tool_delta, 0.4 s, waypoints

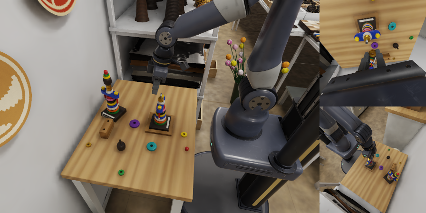R -8 456 590, -18 98 0, -2 0 -100, 20. Base. Camera 677, 2 68 73, 100 -2 0

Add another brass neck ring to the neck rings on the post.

R528491499500501500491 B500500500
